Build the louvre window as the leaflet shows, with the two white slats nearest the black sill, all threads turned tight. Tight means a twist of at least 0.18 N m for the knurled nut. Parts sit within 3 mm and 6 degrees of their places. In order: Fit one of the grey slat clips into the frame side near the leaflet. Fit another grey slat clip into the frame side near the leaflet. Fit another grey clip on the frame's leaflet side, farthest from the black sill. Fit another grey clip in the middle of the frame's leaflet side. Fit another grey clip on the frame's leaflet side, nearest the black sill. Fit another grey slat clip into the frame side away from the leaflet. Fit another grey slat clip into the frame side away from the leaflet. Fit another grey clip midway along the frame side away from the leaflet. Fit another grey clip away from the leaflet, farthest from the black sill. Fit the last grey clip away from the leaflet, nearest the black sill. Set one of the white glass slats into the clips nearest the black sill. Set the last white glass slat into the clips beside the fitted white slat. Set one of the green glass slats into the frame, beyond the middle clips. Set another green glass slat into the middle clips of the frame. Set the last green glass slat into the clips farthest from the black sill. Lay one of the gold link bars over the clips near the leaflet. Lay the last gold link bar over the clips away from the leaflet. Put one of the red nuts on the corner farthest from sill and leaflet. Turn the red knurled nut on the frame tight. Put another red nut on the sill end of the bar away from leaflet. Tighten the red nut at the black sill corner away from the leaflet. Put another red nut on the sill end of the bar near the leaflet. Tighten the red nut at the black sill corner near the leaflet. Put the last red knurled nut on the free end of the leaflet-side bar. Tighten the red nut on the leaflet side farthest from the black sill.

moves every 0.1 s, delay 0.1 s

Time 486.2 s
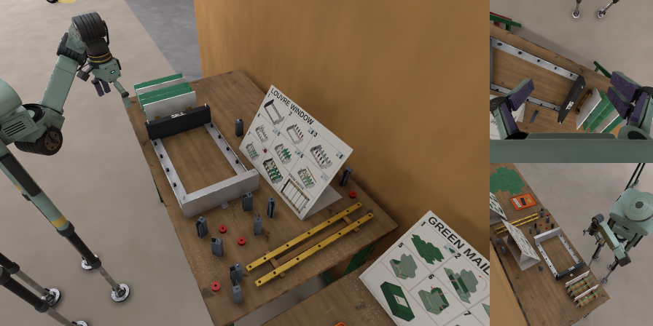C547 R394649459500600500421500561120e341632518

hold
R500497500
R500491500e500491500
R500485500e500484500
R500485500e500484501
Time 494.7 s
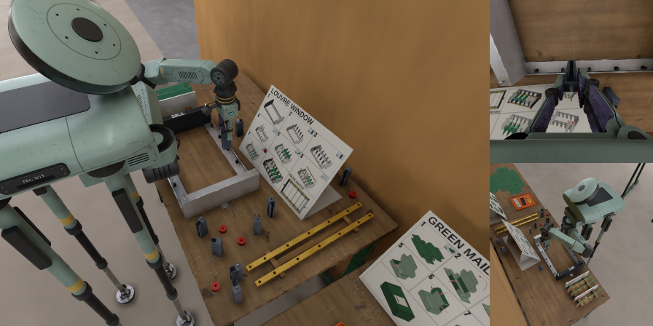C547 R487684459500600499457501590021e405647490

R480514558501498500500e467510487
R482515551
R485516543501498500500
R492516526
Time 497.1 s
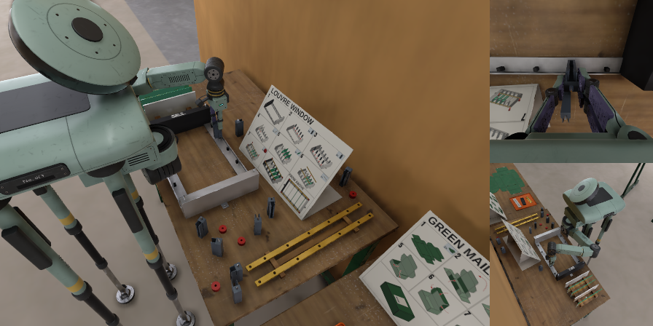C547 R476699489500600500454500589021e388657485

R500504500
R500504500
R500505500
R500504499
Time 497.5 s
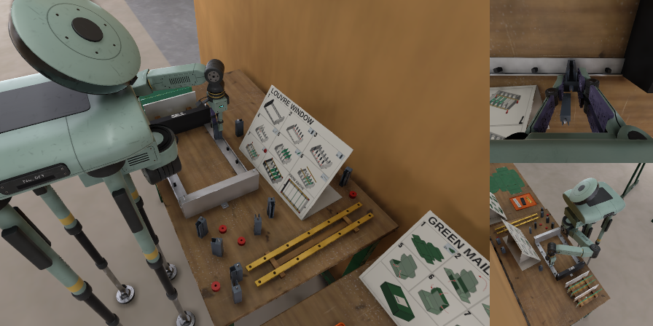C547 R476701490500600500454500589021e388658485

R500503499
hold
hold
R500500500500500500500
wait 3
R500500500500500500515
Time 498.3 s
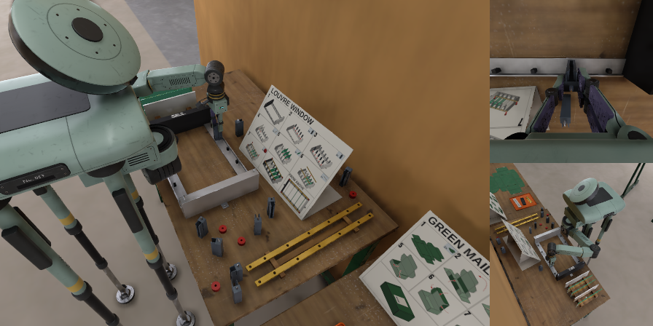C547 R476702489500600500454500589021e388658485

R501501500
hold
hold
hold
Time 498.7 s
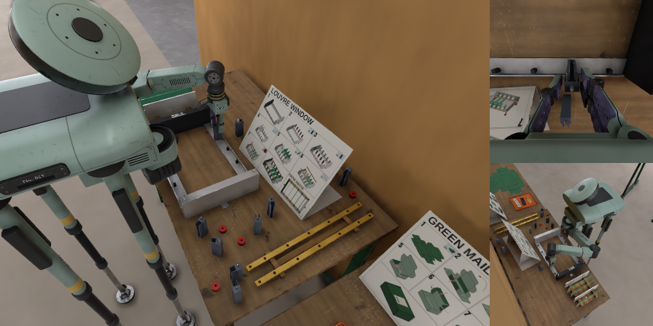C547 R477702489500600500454500589036e388659485

hold
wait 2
R500495499
R500483499
R502469497499499500516
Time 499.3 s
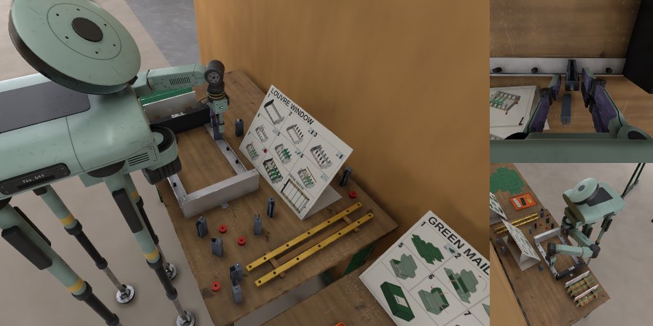C547 R477701489500600500454500589036e388658485

R506457491499496500500
R514453483499492500500
R527459474499486499500e525461500
R538467468498481499500e533462502
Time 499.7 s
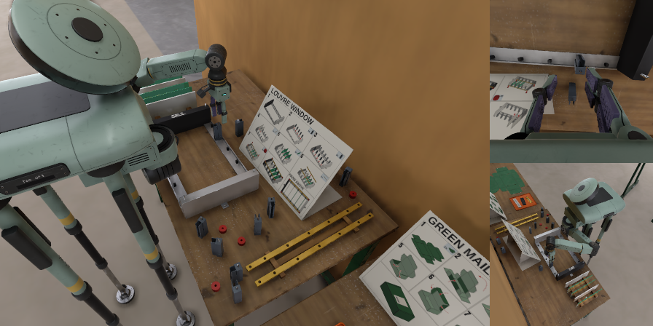C547 R481683484500600499447501584052e392649485

R543471468498479499500e543476509
R546472471497479499500e551490515
R548471472497479498500e553487511
R548471473497479499500e553486506
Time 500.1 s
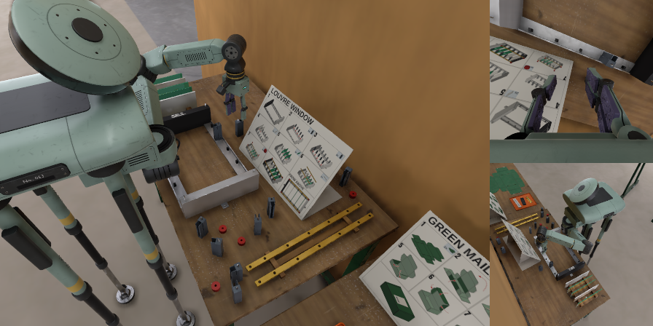C547 R499670471502600497424504565052e410638488

R547472475498480499500e551482499
R548473476497480499500e551483496
R550471476497479499500e553484493
R550471476497479499500e556491492
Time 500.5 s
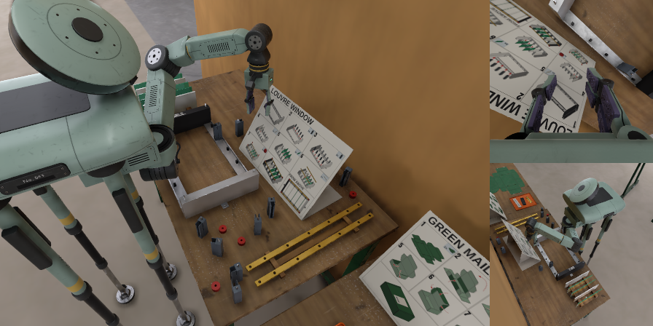C547 R519658460504600494408506539052e432630488

R551473477498479499500e556494489
R551477478497479499500e555496486
R553480477497478499500e554496481
R554486477497477499500e554500478
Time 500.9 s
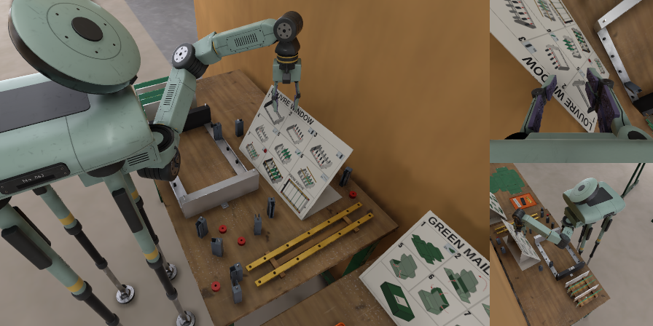C547 R540647450507599491401507509052e457626483

R556491476497477499500e551499474
R557496477496477499500
R557499477496476500500
R556502477496476500500
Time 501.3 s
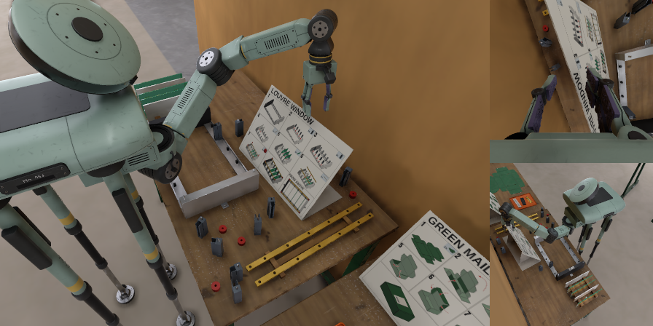C547 R564643440509599488403506475052e479625471

R556508477497477500500
R554516477497477500500
R551525478496478500500
R542536482497482499500
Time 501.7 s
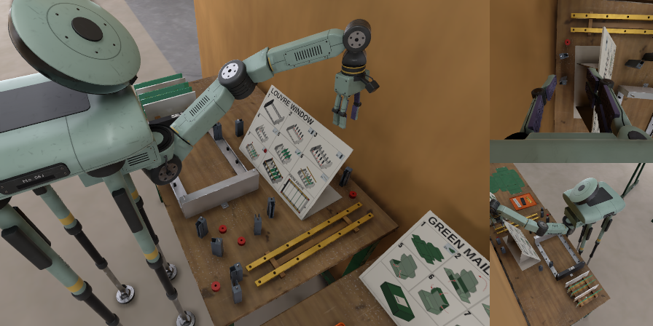C547 R586647429511598486417502444052e498627453

R527549490498489499500
R513558498499495499500
R504563502500498499500
R501559502
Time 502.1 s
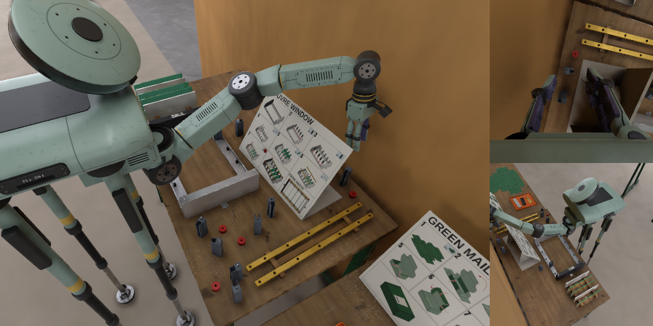C547 R596668425514598485426500432052e505635451

R502552502
R503542503
R503531503
R502520502
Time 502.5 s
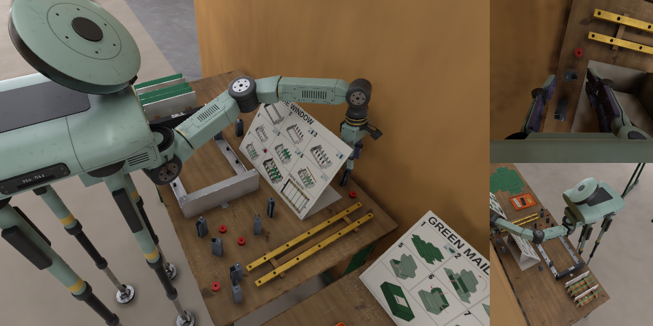C547 R597688425514598485426501432052e503644460

R501508501
hold
R500500500
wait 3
R499500501
